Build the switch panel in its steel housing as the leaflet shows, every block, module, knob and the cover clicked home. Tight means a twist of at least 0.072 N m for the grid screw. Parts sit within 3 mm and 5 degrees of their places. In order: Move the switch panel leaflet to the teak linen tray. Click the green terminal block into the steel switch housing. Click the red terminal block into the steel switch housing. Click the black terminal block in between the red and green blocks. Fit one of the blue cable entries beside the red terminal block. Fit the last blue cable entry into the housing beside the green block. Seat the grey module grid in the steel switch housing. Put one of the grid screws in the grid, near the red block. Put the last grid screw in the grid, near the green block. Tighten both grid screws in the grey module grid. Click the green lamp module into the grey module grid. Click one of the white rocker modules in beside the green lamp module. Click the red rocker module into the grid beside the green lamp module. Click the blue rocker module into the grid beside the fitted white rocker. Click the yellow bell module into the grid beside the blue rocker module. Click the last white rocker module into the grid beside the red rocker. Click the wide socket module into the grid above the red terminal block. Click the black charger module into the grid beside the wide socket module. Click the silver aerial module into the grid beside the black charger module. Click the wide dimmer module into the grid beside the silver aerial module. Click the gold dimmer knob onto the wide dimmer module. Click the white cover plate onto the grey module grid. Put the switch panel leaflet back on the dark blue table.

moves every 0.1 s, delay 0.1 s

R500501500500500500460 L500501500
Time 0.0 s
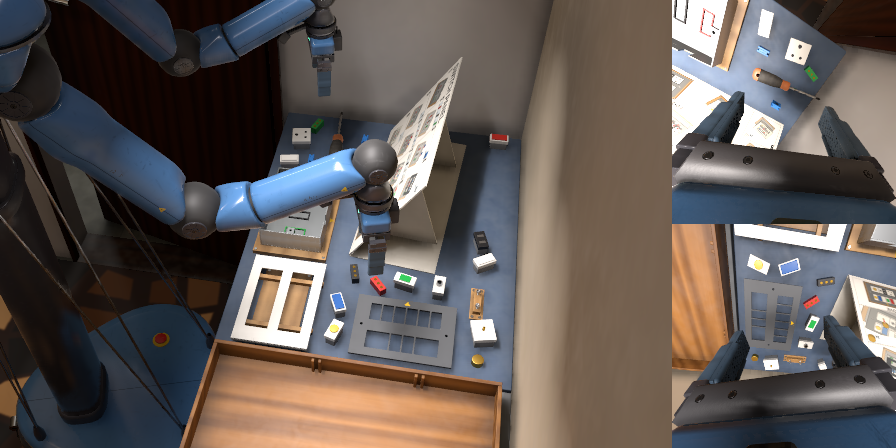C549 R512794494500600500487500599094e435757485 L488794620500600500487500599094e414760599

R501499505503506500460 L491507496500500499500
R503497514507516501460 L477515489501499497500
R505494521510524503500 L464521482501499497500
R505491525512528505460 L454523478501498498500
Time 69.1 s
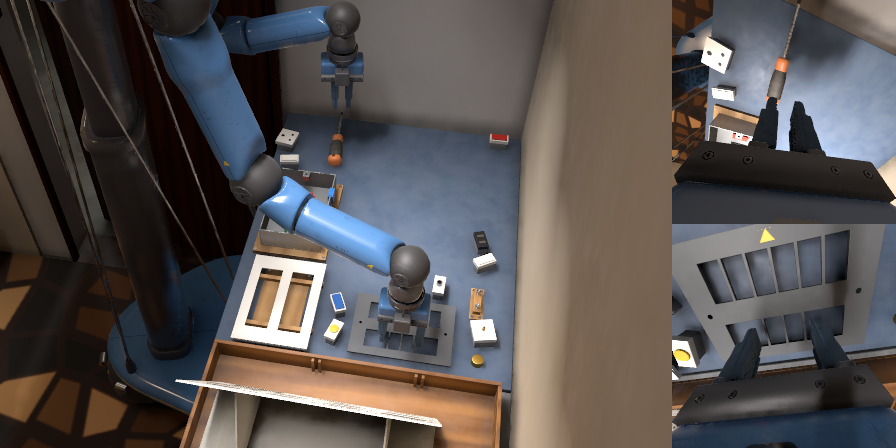C549 R528842476500600500598500482062e459764511 L500810618500600500600500499019e423769632

R500508500
hold
hold
R501501500500501500482
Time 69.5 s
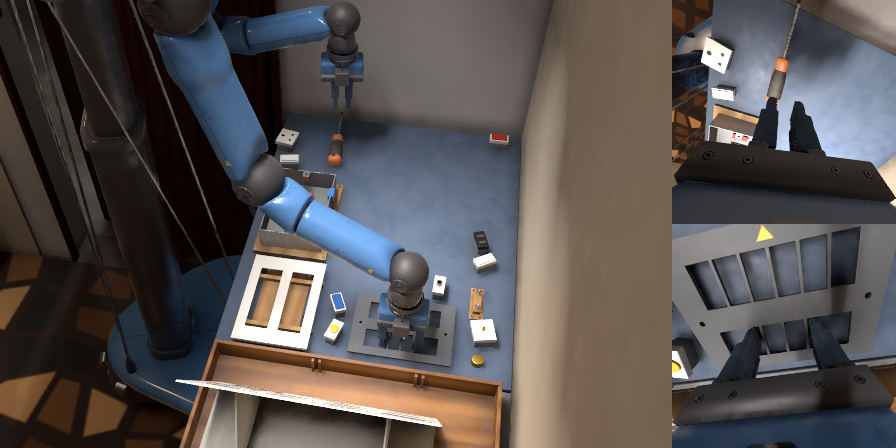C549 R527846476500600500598500482062e460764511 L500810618500600500600500499019e423769632

hold
hold
hold
hold
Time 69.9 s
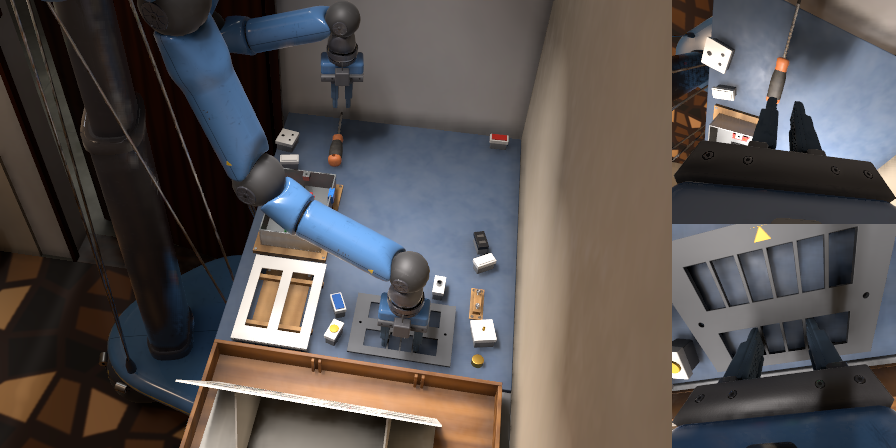C549 R528846476500600500598500481053e460764511 L500810618500600500600500499019e423769632

hold
R500487500
R499472501500498500500
R498468505500490500500
R495471510500481500500
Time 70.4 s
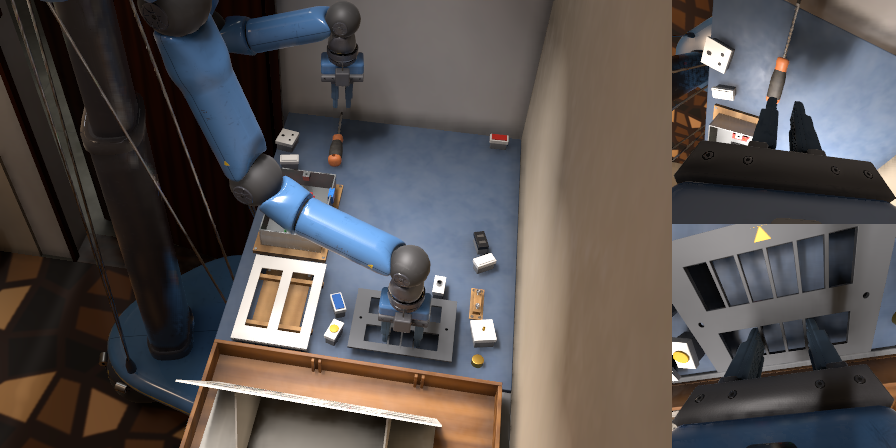C549 R528839476500600500598500483052e458764512 L500810618499600500600501499019e423769632

R493475515500474500500
R491479519500470500500
R489484520500468501500
R487489520500467501500
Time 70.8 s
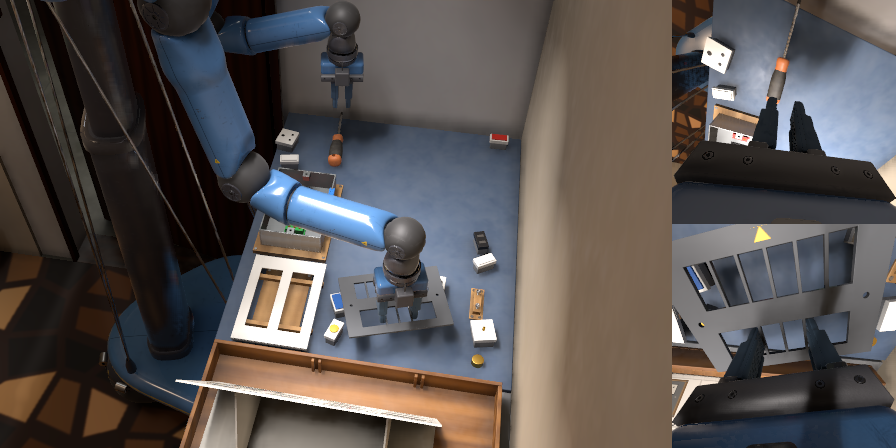C549 R525827482501600500598499519052e452766516 L500810618500600500600500499019e423769632

R486493520501466500500
R485496521501467500500
R485497521500467500500
R484498521500467500500
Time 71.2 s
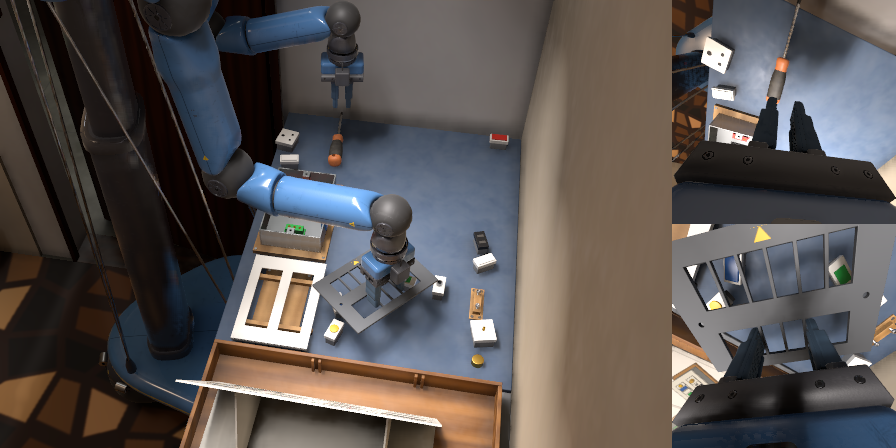C549 R519823491500600500576500565052e444768520 L500810618500600500600500499019e423769632

R484500522500467501500
R484501522500467501500
R484500521501467500500
R483500521501467500500
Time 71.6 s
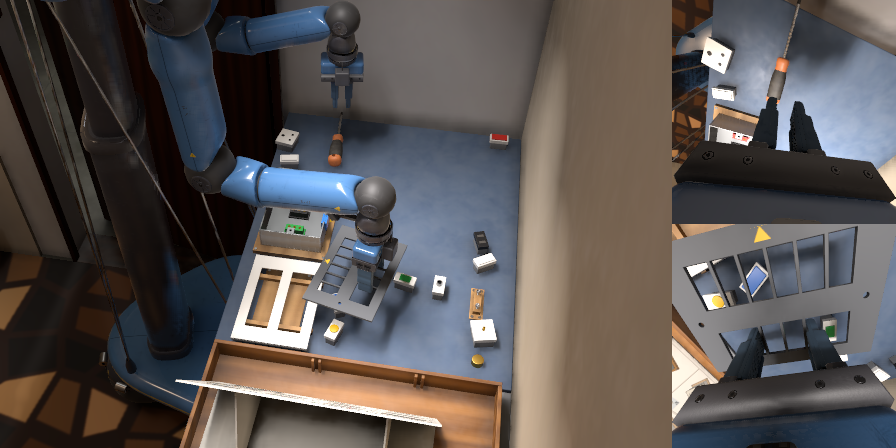C549 R512823501500600499534501594052e435769524 L500810618500600500600500499019e423769632

R483501521500467500500
R484501521500467500500
R485500521500467500500
R484500521500467500500
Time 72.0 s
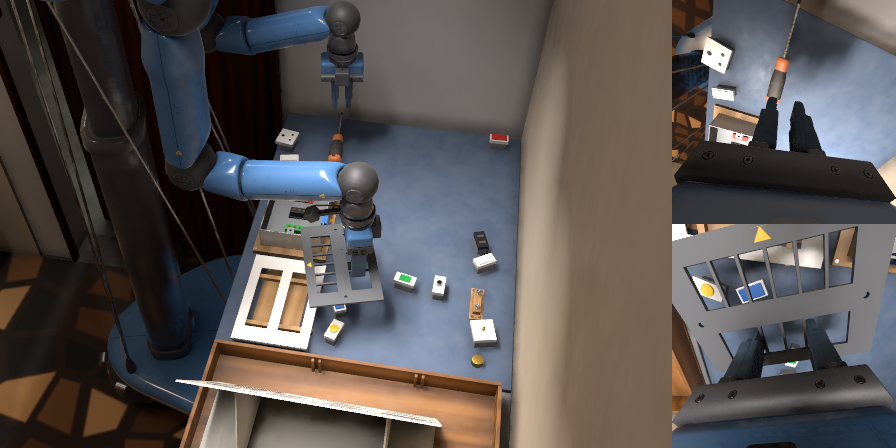C549 R506822509500600500489500599052e426769526 L500810618500600500600500499019e423769632

R484500521500467501500
R484500522500467501500
R485500521501467500500
R485500521501467500500
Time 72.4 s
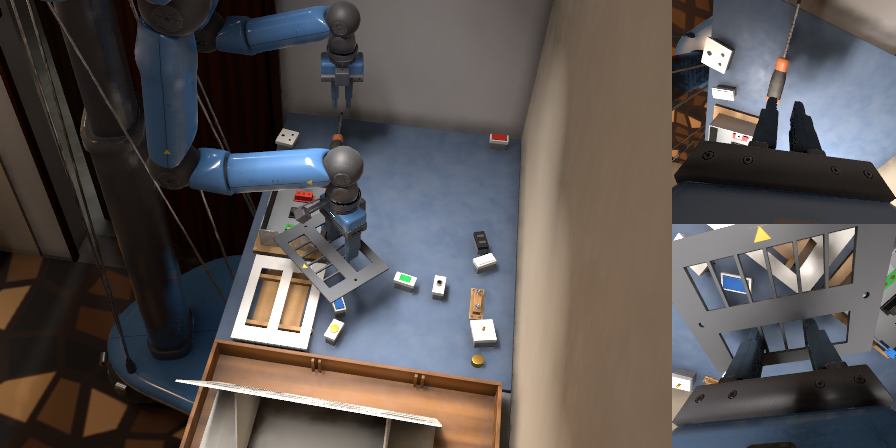C549 R498822520500600499437500577052e418768525 L500810618500600500600500499019e423769632

R484500521500467500500
R484500521500467500500
R484500521501467501500
R484501521500467501500
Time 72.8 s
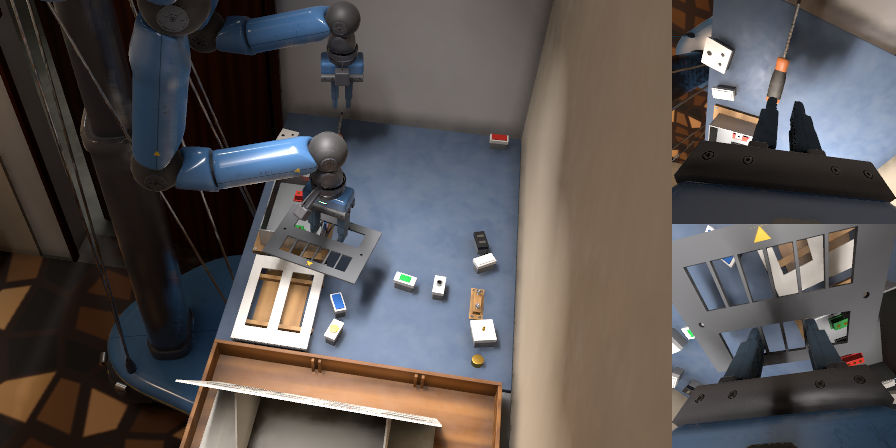C549 R491821530500600499407501536052e411766522 L500810618500600500600500499019e423769632

R484501521500467500500
R485501521501467500500
R484502521501468500500
R484503522500468500500
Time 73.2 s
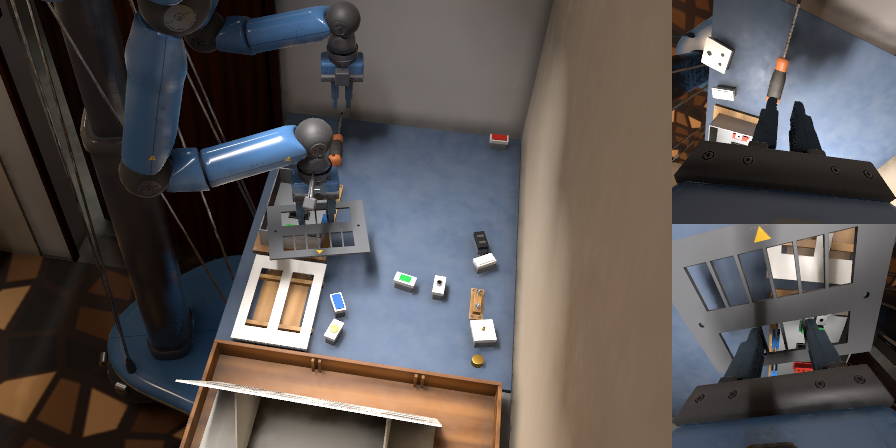C549 R484821539500600500401500485052e407765517 L500810618500600500600500499019e423769632

R484503522500467500500
R484503521500467500500
R484503521501467501500
R484504521501468501500
